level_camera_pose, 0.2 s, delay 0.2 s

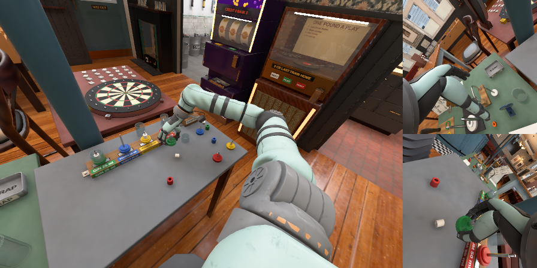R -78 444 438, 0 100 0, -83 0 -56, 34, tips 13 15 104, 18 61 105, 3 62 105. L -482 230 28, 0 100 0, 79 0 -61, 81, tips 13 10 103, 18 -89 104, 3 -90 105. Base. Head -52 37. Camera 514, 7 67 74, 99 -11 0
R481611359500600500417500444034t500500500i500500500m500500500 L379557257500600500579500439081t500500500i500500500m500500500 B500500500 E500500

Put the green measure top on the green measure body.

R461599352500600500432500426019t501518496i500490497m500493498 L379558257500600500579500439081
